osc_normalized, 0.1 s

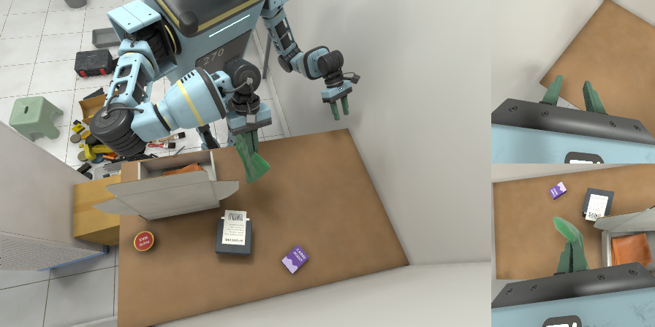R 487 -213 309, 45 -17 -88, -36 -93 0, 3. L 547 239 143, 70 -11 -70, -16 -99 -1, 40. Base. Camera 699 -468 901, -29 32 -90, 67 74 4

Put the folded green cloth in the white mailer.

[-0.106, -0.117, 0.008, 0.011, 0.035, -0.048, 1.00, 0.000, 0.000, 0.000, 0.000, 0.000, 0.000, 0.27, 0.000, 0.000, 0.000]
